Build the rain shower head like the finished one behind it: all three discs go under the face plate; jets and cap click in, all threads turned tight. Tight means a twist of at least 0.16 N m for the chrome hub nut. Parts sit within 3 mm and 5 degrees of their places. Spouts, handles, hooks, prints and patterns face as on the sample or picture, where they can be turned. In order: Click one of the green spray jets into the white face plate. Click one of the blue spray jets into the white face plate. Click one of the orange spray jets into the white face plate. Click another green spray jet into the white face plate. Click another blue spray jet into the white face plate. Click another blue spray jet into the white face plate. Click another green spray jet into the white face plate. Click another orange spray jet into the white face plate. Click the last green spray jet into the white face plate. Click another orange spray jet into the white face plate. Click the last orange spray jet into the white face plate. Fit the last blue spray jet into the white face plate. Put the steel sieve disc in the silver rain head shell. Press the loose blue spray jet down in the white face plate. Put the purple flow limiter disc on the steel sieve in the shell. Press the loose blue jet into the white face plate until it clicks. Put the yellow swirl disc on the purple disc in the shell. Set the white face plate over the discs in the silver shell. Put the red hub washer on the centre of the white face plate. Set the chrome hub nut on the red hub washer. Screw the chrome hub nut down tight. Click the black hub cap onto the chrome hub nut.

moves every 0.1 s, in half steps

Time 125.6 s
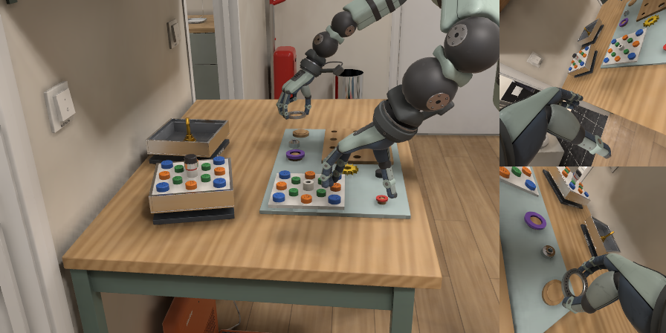C524 R522620614500600500406500466049t513509605i520571606m505570606r492534550e607538624 L536596441500600500582500442081t513510603i518411604m503411605r489410602e579503460

R467412501500488500500r500501498
R466416503500490500500
R469428503500492500500
R473442501500492500500
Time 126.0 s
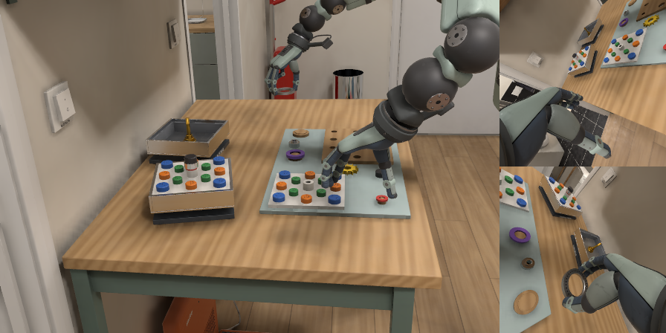C524 R515604615500600500409500459049t513509605i520571606m505570606r492535548e604532619 L536596441500600500582500442081t513510603i518411604m503411605r489410602e579503460

R486466500r500501499
hold
R503498500
hold
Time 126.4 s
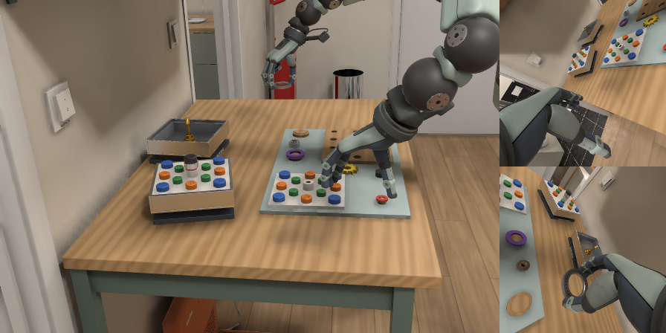C524 R513601615500600500409500458049t513509605i520571606m505570606r492536547e602530617 L536596441500600500582500442081t513510603i518411604m503411605r489410602e579503460

hold
B501495506
B504486515
B507475526
